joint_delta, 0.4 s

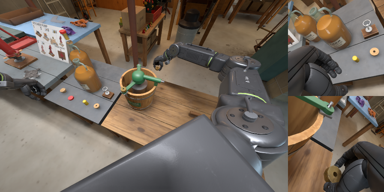R joints 67 65 -76 82 91 -45 -15, 582 -369 216, 0 0 -100, 89 45 0, 15, tips 13 19 104, 13 57 106, 5 37 53, -9 35 47, -18 35 43. L joints 109 58 -114 90 99 -58 5, 561 298 313, -22 8 -97, -88 42 23, 23, tips 13 -21 105, 18 -56 106, 4 -57 106, -11 -57 103, -23 -59 92. Torso joints 755. Base. Camera 118 -32 693, 50 -24 -83, -44 -90 0

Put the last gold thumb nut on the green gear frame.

R615414519459587347372485t502513497i502487496m500500500r500500500l500500500 L501500501500501498499500t500500500m499500500r500499500l500500500 T499 B500500500
